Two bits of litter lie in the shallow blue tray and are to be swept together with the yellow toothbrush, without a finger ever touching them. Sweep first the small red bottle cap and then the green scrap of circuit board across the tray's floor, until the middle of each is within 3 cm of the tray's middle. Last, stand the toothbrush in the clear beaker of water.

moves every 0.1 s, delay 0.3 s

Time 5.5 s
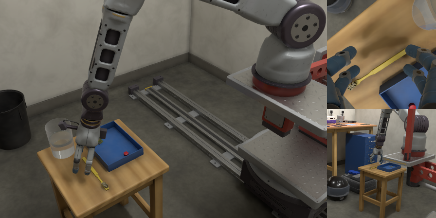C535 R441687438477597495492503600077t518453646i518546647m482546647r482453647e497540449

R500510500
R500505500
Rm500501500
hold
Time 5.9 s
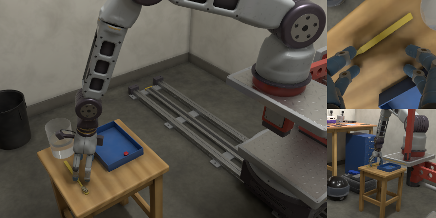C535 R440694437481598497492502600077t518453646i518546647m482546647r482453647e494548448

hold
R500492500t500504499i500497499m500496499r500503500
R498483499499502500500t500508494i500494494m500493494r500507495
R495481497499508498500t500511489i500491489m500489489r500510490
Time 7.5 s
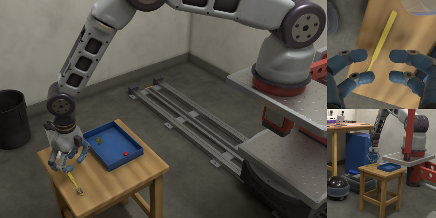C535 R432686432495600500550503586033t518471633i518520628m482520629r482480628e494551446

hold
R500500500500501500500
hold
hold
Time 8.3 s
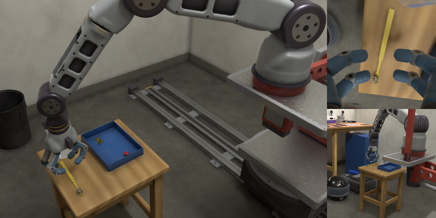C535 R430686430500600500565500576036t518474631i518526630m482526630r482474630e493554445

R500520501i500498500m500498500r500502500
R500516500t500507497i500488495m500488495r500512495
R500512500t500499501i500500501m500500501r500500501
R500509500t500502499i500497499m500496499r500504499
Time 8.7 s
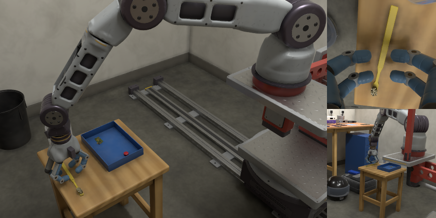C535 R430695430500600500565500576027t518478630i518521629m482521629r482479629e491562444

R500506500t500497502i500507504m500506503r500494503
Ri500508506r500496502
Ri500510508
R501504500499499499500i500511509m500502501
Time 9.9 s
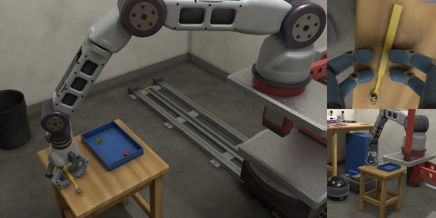C535 R430699430499600501564500576018t518482631i518516626m482519631r482481631e491566444

Rt500503500i500500505m500495500r500500499
Rt500503500m500495500r500500499
Rt500504500m500495500
Rt500504500i500500505m500495500
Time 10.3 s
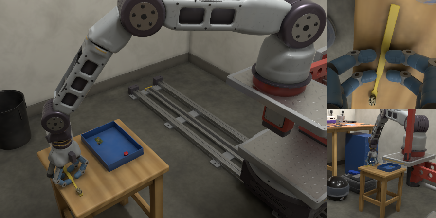C535 R430699430499600500565500576011t518486631i518513626m482514631r482484631e491566444

Rt500504500i500500505m500495500r500501500
Rt500504500m500495500
Rt500498500m500499500
Ri500499504
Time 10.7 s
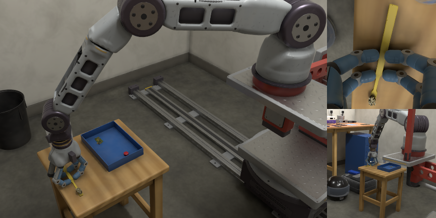C535 R430699431499600500565500576006t518490631i518512626m482508631r482483631e491566444

hold
hold
hold
Ri500500505
hold
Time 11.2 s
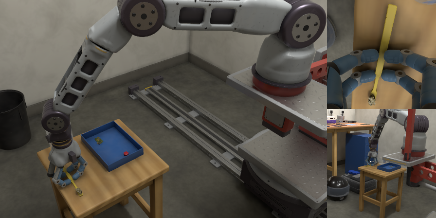C535 R430699431499600500565500576006t518489631i518511626m482507631r482482631e491566444

hold
Ri500500505
Ri500499504
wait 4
Rt500502499i500503504m500498499r500503498
Rt500510494i500491497m500486490r500516491
Rt500517488i500481489m500476480r500527482
Rt500520485i500475484m500472475r500531477
Ri500482488m500470474r500529479
hold
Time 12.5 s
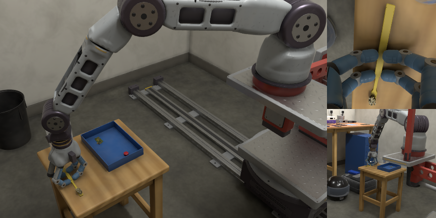C535 R430699430499600500565500576004t518489630i518509626m482505630r482483631e491566444

hold
R502501500500499500500m500470473
R504498499500497500500
R509498496500493500500
R513499493500489500500i500482487m500469472r500528480
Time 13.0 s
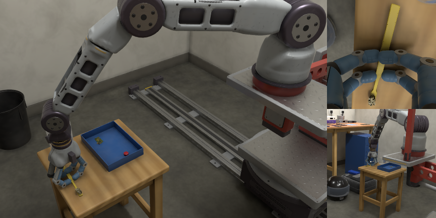C535 R430699430500600500564500576000t518492629i518503624m482507630r482484630e491566444

R517500493500487499500m500469471
R517500493500487500500
R518500492500487500500
R518500492500486500500t500514489i500486491m500472476r500524485
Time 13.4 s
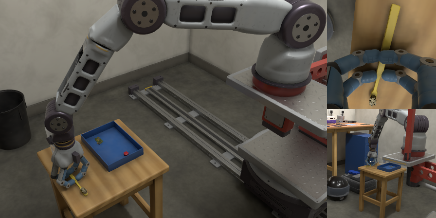C535 R433699429500600500557500582000t518492629i518504625m482507631r482485630e491563443

R517499494500487500500t500512491i500489494m500476480r500520488
R515499495500489499500
R509500497500494499500i500489493
R503500499
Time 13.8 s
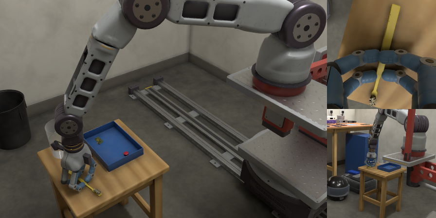C535 R441699426499600500539500592000t519492629i518504625m482507631r482485630e493559440

hold
Rm500475479
Rt500509493i500491495m500480485r500515492
Rt500503498i500497499m500492496r500506498
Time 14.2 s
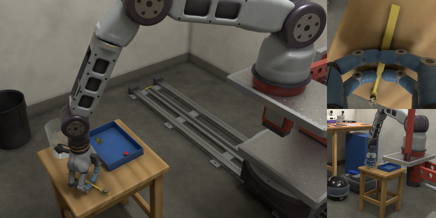C535 R445699425500600500530500595000t519492629i518504625m482507631r482485630e494557439

R500501500t500499500i500499500m500500501r500501500
Ri500501500m500501500r500499500
Rt500499500
Rt500499499i500502500m500502499r500499499
Rt500497499i500503500m500504499r500497499
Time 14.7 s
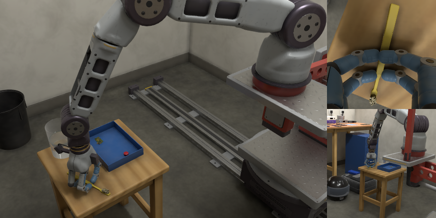C535 R445699425500600500530500595000t519491630i518504625m482507632r482484631e494557439

Rt500493500i500508502m500509499r500493500
Rt500492501i500511504m500511500r500492501
Ri500511504r500495500
Ri500510504r500499500
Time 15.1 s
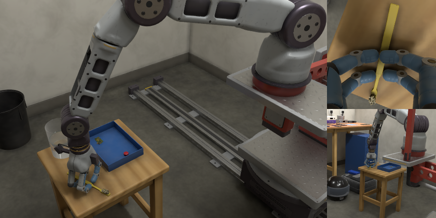C535 R445699425500600500530500595002t519489629i518506625m482510631r482482630e494557439

Rt500498500i500509504m500501500r500501500
Ri500509504r500502500
R500501500500501500500i500508504r500503500
R500501500500504500500i500507504r500503500
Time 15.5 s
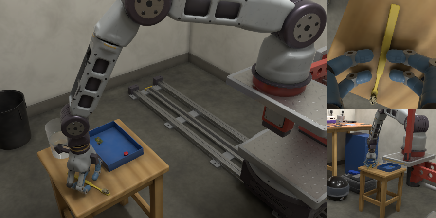C535 R445699425500600500530500595018t519481630i518515628m482520631r482477630e494557439

R500500500499508500500i500499500
R499499500499510500500i500496499
R492499504500509500500
R485499508500506500500
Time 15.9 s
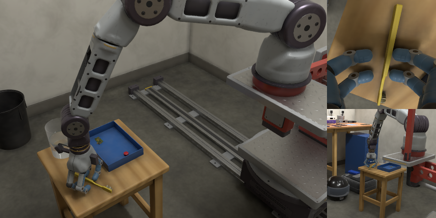C535 R445699425500600500534500594028t519480630i518524632m482519631r482479630e494557439

R482500511500505500500
R481500511500505500500
R483500511500505500500
R486500509500504500500
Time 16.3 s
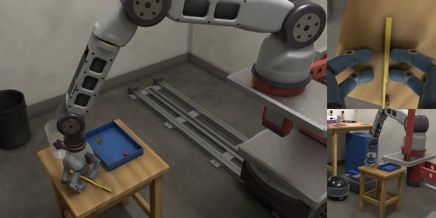C535 R441698427500600500545500589024t519480630i518520631m482519631r482480630e493558440

R491504506
R496507502
hold
hold
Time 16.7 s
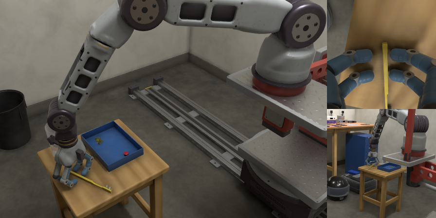C535 R434699431500600500550500586024t519480630i518520631m482519631r482480630e491562444

hold
R500500501500498500500t500500501
R500499502500497500500m500501501r500500501
R500499503
R500500503
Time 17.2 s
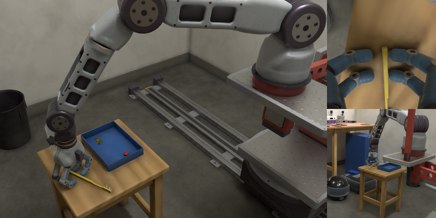C535 R433700431500600500550500587023t519480630i518519630m482519630r482480630e491564444

R500501502
R500503501
hold
R500503500m500500499
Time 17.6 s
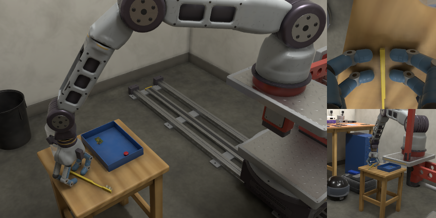C535 R433699432500600500548500588023t519480631i518520631m482519631r482480631e491563445

Rm500500499
Rt499500500m500499500
Rt500502500i500498500r500502500
Rt500505500i500495500m500496501r500505500
Rm500496500
Ri500495500m500495500r500505500
Rt500503500i500496500m500495500r500505500
Ri500496500
Rt500503501i500496501m500496501r500504501
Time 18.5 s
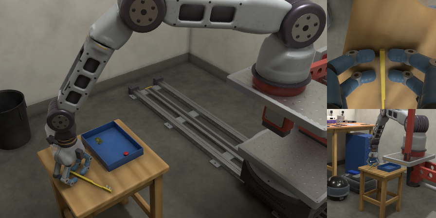C535 R433700432500600500548500588015t518485630i518516630m482517630r482484630e491564445

Rt500503501i500496501m500496501r500504501
Rt500503501i500496501m500496501r500504501
Rt500504500i500495500m500500501r500500501
Rt500503497i500494496m500494496r500506496
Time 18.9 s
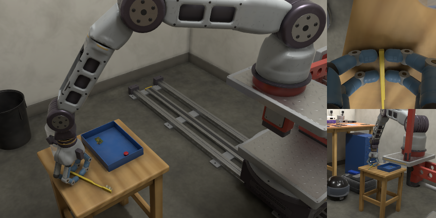C535 R433700432500600500548500588008t518488630i518512630m482512630r482489630e491564445

Rt500510492i500483488m500482488r500518488
Rt500517486i500474478m500473478r500527478
Rt500518486i500472477m500472477r500528476
hold
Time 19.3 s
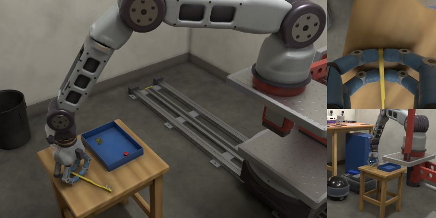C535 R433700432500600500548500588003t518490630i518509630m482510630r482491630e491563445

hold
R501492500
R501482500
R499477499
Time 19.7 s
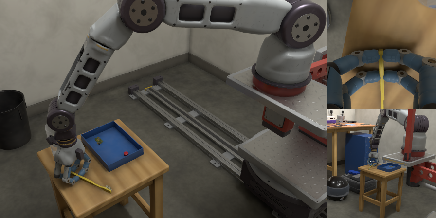C535 R433700432500600500548500588002t518491629i518509630m482509629r482491630e491564445

R500481500
R500488500
hold
hold
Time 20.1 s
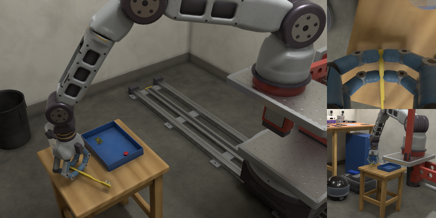C535 R433693432500600500548500588002t518491629i518509630m482509630r482491630e492558445

R500499500
R500498500500499500500
R499489502500498501500
R498477505501497503500
R496463510502494505500
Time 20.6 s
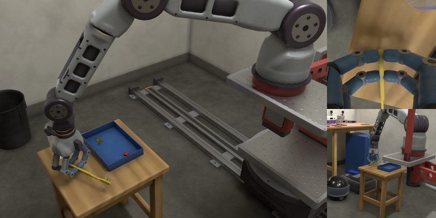C535 R433691432500600500548500588002t518491629i518509630m482509630r482491630e492556446

R496457514503491506500
R497461518504489508500
R497470520504487510500
R498480519504485510500
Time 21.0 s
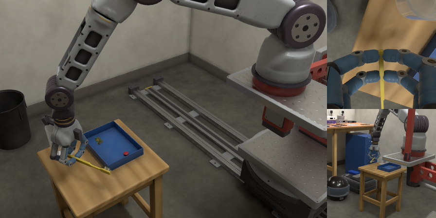C535 R432679435495600501542501591002t518491629i518509630m482509630r482491630e494547447

R499486517504484509500
R501491513503484509500
R502492510502484509500
R504494507501484509500
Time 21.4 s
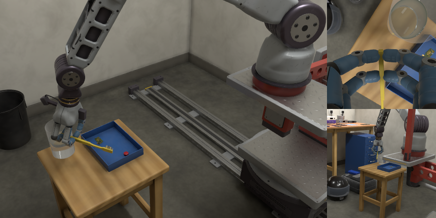C535 R431668443480598504523500597002t518491629i518509630m482509630r482491630e499533451

R505495505501484509500
R507495502501483508500
R508495500500483508500
R510494498499483508500
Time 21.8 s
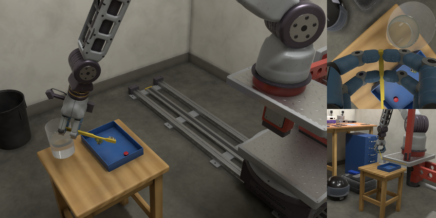C535 R431664447467594500499500600002t518491629i518509630m482509630r482491630e502527454

R513495495498483507500
R515496491498483507500
R518499490497483507500
R520503489496483507500
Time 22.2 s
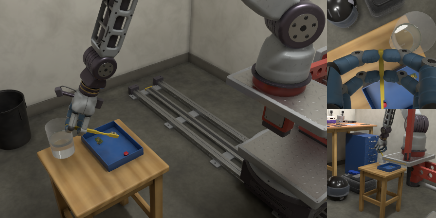C535 R435662447457590490474498597002t518491629i518509630m482509630r482491630e504523457

R522507487495483506500
R524514485495483506500
R525518485494484506500
R523518487495487506500
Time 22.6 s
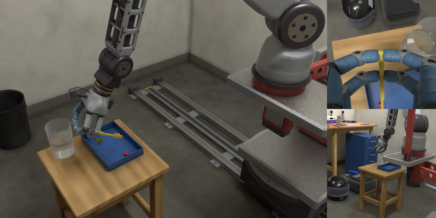C535 R442662442452584475451499587002t518491629i518509630m482509630r482491630e505521460

R519514490496490504500t500517487i500472476
R510508494497494502500
hold
R500500500
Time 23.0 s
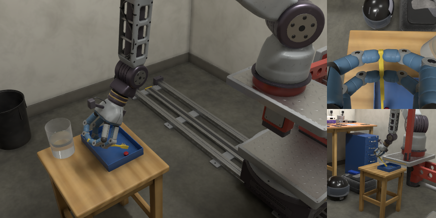C535 R452668436452578459434499575002t518491629i518509630m482509630r482491630e502527463

hold
R501501500
R506505499500497500500
R510509497500495500500
R509511498500496500500
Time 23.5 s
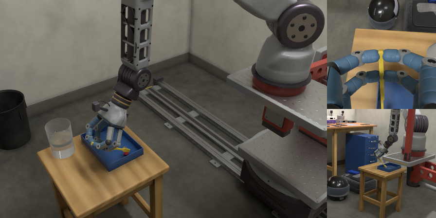C535 R454670435453576456431500573002t518491630i518509630m482509630r482491630e500529463

R505511499
R501510500500499500500
R500509500
R500505500
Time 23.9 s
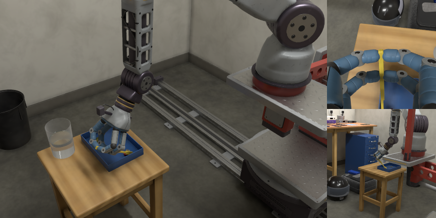C535 R457673434456577453428500569002t518491630i518509630m482509630r482491630e499532464

hold
hold
R498500501500500501500
R495499502
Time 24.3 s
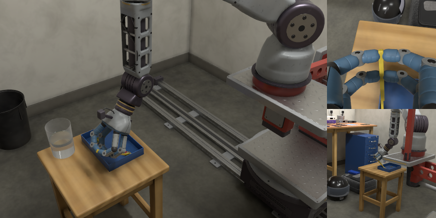C535 R457676434456577453427500569002t518491630i518509630m482509629r482491629e497535464

R491498504500499501500
R489499506500497500500
R489500507499496500500i500472475
R488500507499496500500
R488500507500497500500
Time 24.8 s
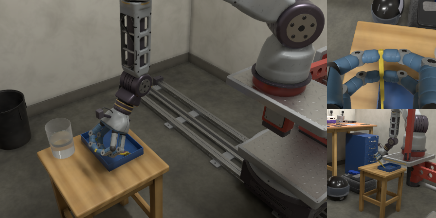C535 R456676435456577453427499568002t518491630i518509630m482509630r482491630e497534464

R488500507500497500500
R489500507500496500500
R490499506500496500500
R495494503
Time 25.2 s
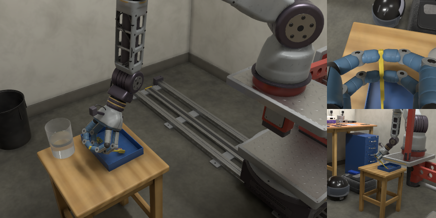C535 R450675437459577451423500564002t518491630i518509630m482509630r482491630e497536468

R499489501500500501500
R494483508498502503500
R487481517495503505500
R480481528492506508500
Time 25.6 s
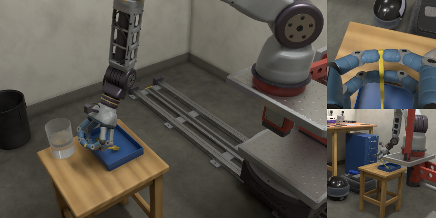C535 R447675440461577449420500561002t518491630i518509630m482509630r482491630e497536471

R477485535490508510500
R476487539488508511500
R476488539488508511500
R479491535490508510500
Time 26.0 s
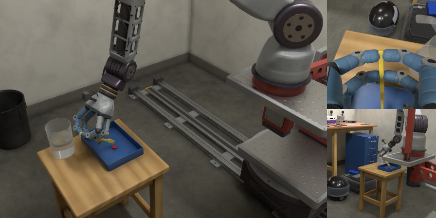C535 R442667446453570446424499565002t518491630i518509630m482509630r482491630e498533477

R483495529492506508500
R487501520495504505500
R490506513
R494505505499501501500
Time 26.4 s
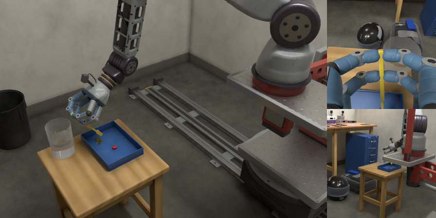C535 R431661462437553443432499573002t518491630i518509630m482509630r482491630e498539491

R498502502
hold
Ri500472474m500473478r500529477
R500501500
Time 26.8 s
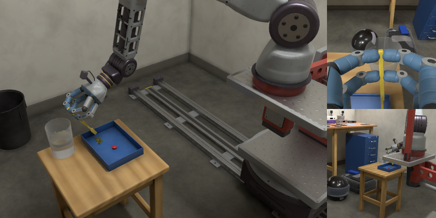C535 R426663468433547442435500576002t518491630i518509630m482509630r482491630e497544495

R499504500
R498508501
R499510501
R500509501
hold
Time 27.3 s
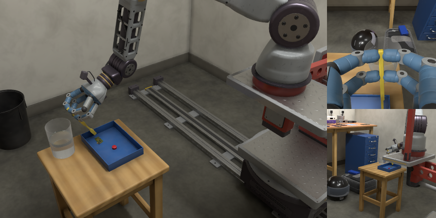C535 R426663468433547443435500576002t518491630i518509630m482509630r482491630e497545496

hold
hold
R503501498
R506500496
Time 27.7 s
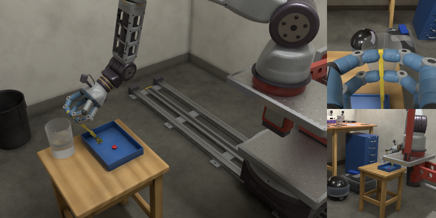C535 R426666468433547443435500576002t518491630i518509630m482509630r482491630e496548496

R509500494
R510500492
R510500492
R510500492
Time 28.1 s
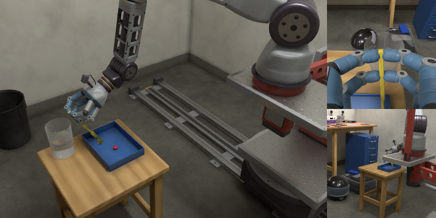C535 R427666467433547443435500576002t518491630i518509630m482509630r482491630e496547496

R510500492
R511500492500500500500
R511500492
R510501493
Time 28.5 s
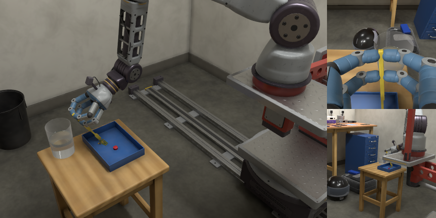C535 R432666464433547443435500576002t518491630i518509630m482509630r482491630e496546494

R506500495
hold
R500500500
hold
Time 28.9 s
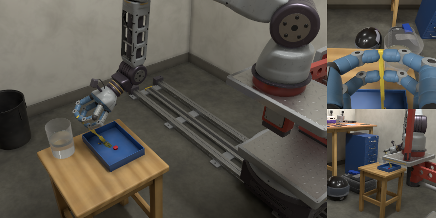C535 R436666461433547443435499576002t518491630i518509630m482509630r482491630e496544492

R499500501
R497496501
R494490501501501499500
R487482499502504496500
R481476496504506493500
